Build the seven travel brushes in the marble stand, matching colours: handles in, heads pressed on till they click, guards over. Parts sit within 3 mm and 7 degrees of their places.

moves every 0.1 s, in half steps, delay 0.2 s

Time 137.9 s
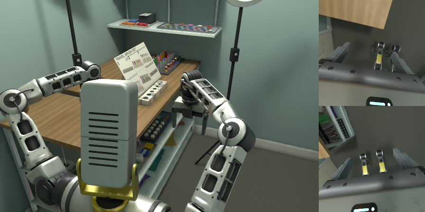C530 R530648462500600500592500460110e555607395 L435647480500600500592500460110e382603433

hold
R500498500 L500496500
R500490500e500490500 L500490500e500490500
R500478500e500476500 L500478500e500478500
R500468500e500466500 L500468500e500466500
R500460500e500462500 L500460500e500460500
R500452500e498458502 L500452500e502458500
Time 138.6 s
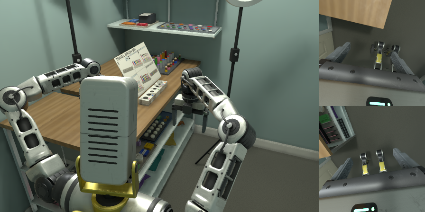C530 R530644462500600500592500460110e554603395 L435642480500600500592500460110e382599433

R500450500e498458502 L500450500e502458498
R500456500e498460500 L500456500e502458500
R500460500e500460500 L500462500e500460500
R500460500e500460500 L500462500e500460500
R500458500e500460500 L500458500e500460500
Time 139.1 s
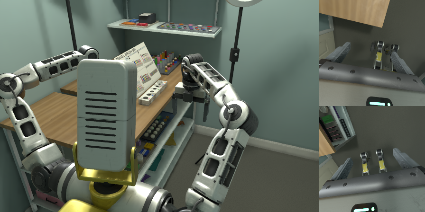C530 R530631462500600500592500460110e554591395 L435630480500600500592500460110e382587432

R500462500e500460500 L500460500e500460500
R500462500e500460500 L500462500e500460500
R500462500e500460500 L500462500e500460500
R500460500e500460500 L500460500e500460500
R500462500e502460500 L500462500e500460500
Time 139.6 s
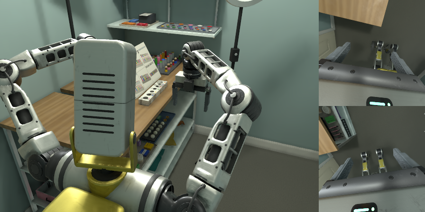C530 R530620462500600500592500460110e554580395 L435618480500600500592500460110e382576432

R500458500e500460500 L500458500e500460500
R500460500e500460500 L500460500e500460500
R500460500e500460500 L500460500e500460500
R500462500e500460500 L500462500e500460500
R500460500e500460500 L500460500e500460500
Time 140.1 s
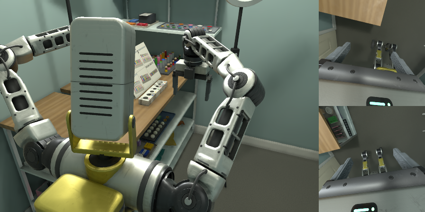C530 R529609462500600500592500460110e554569395 L435607480500600500592500460110e382565432

R500460500e500460500 L500460500e500460500
R500462500e500460500 L500462500e500460500
R500466500e502462500 L500466500e498462502
R500472500e504462499 L500472500e495464503
R500482500e504474499 L500482500e498476502
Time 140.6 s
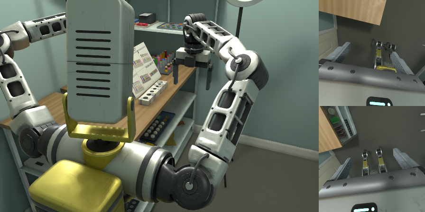C530 R529598462500600500592500460110e554558395 L435597480500600500592500460110e382554432

hold
hold
hold
hold
R504510491500506500500 L492500490500498500500
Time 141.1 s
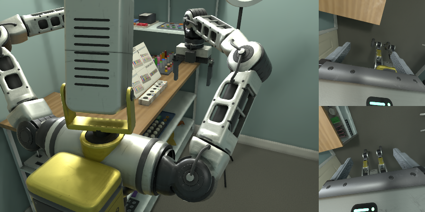C530 R530596462500600500592500460110e555555395 L435595480500600500592500460110e382551433

R511524478500512500500 L482504478500494500500
R519540459500520500500 L470510460500488500500
R525554444500528500500 L459514446500484500500
R529564435500532500500 L451516436500482500500
R530568431500534500500e550504440 L445516432500482500500
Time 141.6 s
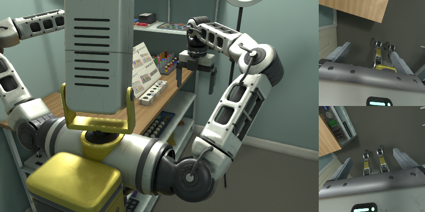C530 R533605453500600500585500447110e563555388 L429597472500600500595500467110e373554427

R532566429500536500500e545506436 L449516435500482502500
R533560425500536500500e543512434 L454514441498484502500
R536554422500534502500 L467510456498488502500
R536546420498534502500e551536429 L477506472498492502500
R540540415498536500500e555554426 L489504487
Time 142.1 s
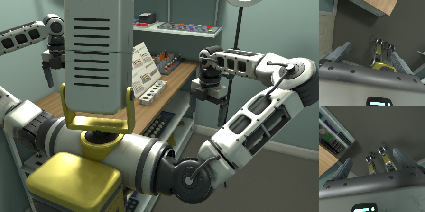C530 R543622433500600501562501422110e577559370 L416601456500600501598500482110e358566418

R540532411498534500500e553566418 L497500497500498500500
R541524409500532500500e547576410
R543516407500532500500e536582403
R544510405498532500500e524590403
R544504405498532500500e511598404
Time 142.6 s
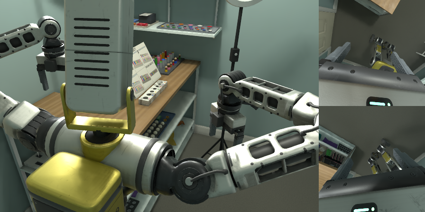C530 R554631409499600501534501406110e590578346 L415601454500600500599500484110e357568417

R546500406498532500500
R543498409498530500500
R531500433498522500500
R519500459496512499500
R514498472497508497500e493520478
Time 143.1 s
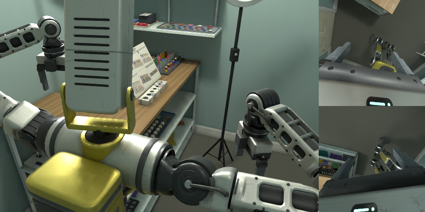C530 R565631385499600502507502400110e590605323 L415601454500600500599500484110e357568417

R514498474498508498500e489512475
R512498472498508500500e487504468
R512498474500508500500e483498465
R512500472500510500500e480500463
R523500452500516500500e462500440
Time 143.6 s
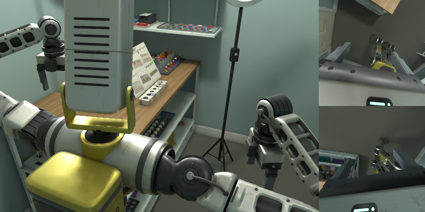C530 R568631378500600501499501400110e586608315 L415601454500600500599500484110e357568417

R535500426500524500500e437502414
R540498413498528500500e424500407 L500500498
R538498412498528500500e418490418
R530500431498524500500e428480437
R521500453500516500500e448482460
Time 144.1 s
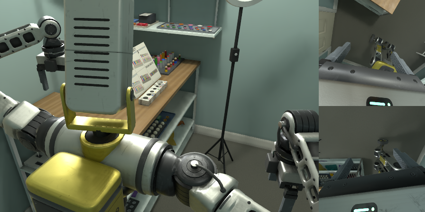C530 R577631358500600500477500403110e569608294 L415601454500600500599500484110e357568417

R512500476500508500500e472488479
Re491494494
R502500500
hold
hold
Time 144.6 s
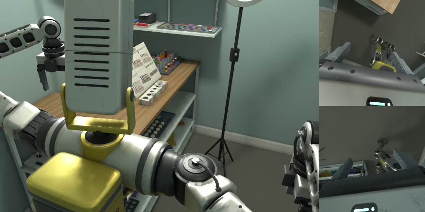C530 R580631352500600500470500405110e561605288 L415601454500600500599500484110e357568417

B504500496
B513500486
B526499474
R502502502 B538499462
L505502505 B547498452
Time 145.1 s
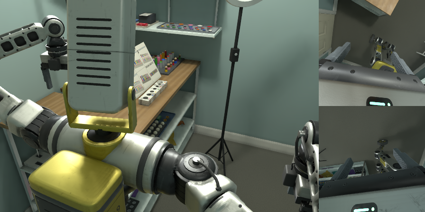C530 R582631352500600500466500406110e561605290 L421601461500600501598500480110e362568427

B554497444
L502500500500502500500 B560497438
B563497435
R500500500 L502500502 B563496435
B561496437
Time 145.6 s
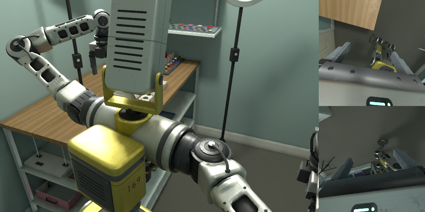C530 R592631353500600500446500416110e558605297 L459601495500600500591500459110e393568474

B557496441
B551497448
B542498457
B531499467
R498500498 B520500478
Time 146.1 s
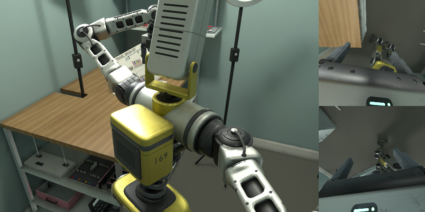C530 R603631352500600500430500429110e557605304 L503601519500600500580500440110e434568512

R498500500 L495498497 B509500491
R500500502 L494498499500498500500 B505500502
L497500497 B509500511
L502500500500500500500 B518501518
R503500503 B528501525
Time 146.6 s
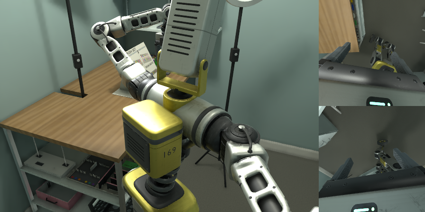C530 R607631354500600500428500431110e560605307 L510601523500600500579500439110e442568518

L502502502 B536501531
B543501538
R502500502 B549502544
L500500502 B554502549
B558503554
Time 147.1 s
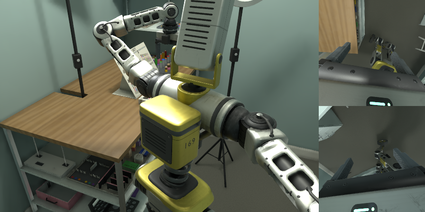C530 R630631381500600500437500422110e589605329 L512601535500600500586500450110e445568522

B562503558
B566504561
L500502502 B568504563
B569504564
B569504564
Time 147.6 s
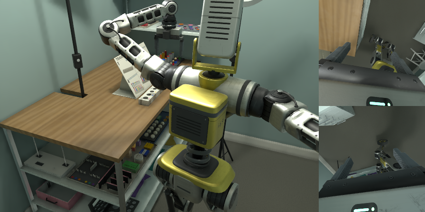C530 R660631433500600500456500410110e633605373 L511601558500600500595500470110e448568529

R500500500 B569504563
B567504562
B564504559
B561503556
B556503552
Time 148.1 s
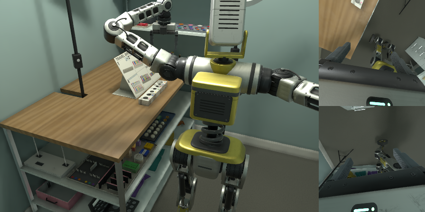C530 R679631496500600500479500402110e667605430 L504601580500600500600500494110e450568538

B551502547
B545502542
B538501536
B531501529
L500498498 B523500521
